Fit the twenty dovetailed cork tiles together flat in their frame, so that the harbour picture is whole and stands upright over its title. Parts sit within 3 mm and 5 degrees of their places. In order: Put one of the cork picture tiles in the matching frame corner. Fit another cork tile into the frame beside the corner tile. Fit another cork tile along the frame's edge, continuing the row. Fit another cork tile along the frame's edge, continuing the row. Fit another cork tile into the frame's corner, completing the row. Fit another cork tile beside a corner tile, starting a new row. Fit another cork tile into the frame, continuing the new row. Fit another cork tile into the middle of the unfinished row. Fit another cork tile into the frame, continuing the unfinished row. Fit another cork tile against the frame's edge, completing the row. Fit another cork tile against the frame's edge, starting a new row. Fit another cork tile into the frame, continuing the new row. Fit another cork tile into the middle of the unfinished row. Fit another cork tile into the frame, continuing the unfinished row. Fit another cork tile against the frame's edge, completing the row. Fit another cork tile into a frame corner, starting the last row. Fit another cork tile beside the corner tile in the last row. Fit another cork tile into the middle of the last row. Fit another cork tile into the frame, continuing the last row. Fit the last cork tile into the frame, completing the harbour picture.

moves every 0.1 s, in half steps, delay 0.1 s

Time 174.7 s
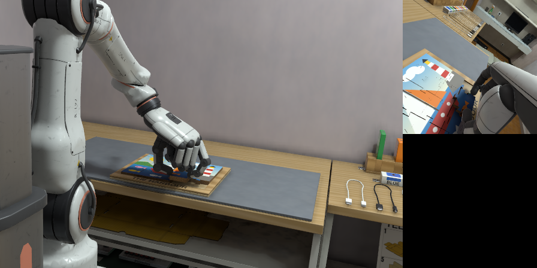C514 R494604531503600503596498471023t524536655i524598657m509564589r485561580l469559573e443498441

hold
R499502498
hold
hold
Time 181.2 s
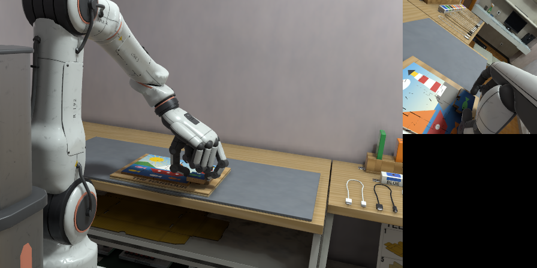C514 R505602528502600502595499469024t524537655i524598657m509564589r485560580l469559573e443498441

R499504498504500498500
R500508496506502498500
R502508495
R503506497502500499500
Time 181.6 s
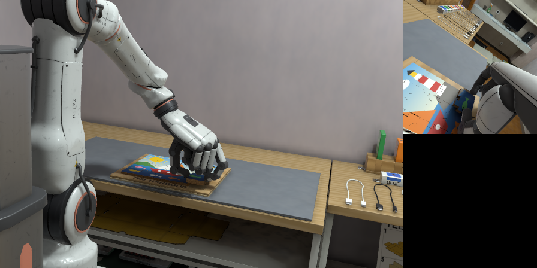C514 R505604527503600504595498468024t524537655i524598657m509564589r485560580l469559573e443498440

R502504499
R500504500
R499504498
hold
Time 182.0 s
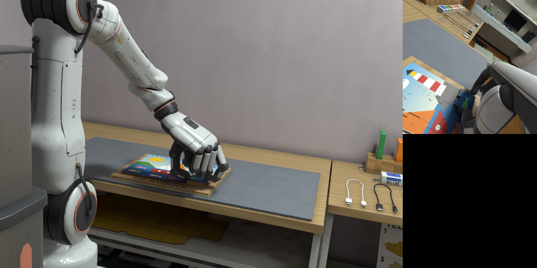C514 R505605527503600505595498469024t524537655i524598657m509564589r485560580l469559573e443498440

hold
hold
R500500500502500499500
R500502500502498499500
R500504500502498499500
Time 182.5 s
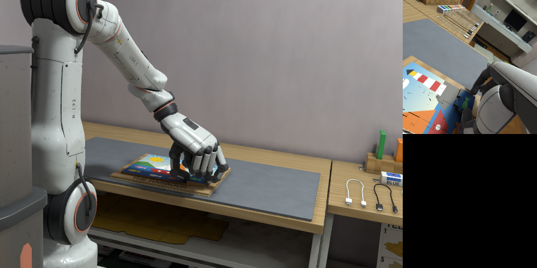C514 R505605527504600505595498469024t524537655i524598657m509564589r485560580l469559573e443498439

R500504500t501511497i502489496
Rt500504499i501496499
Rt500499500i500501500
Rt500498500
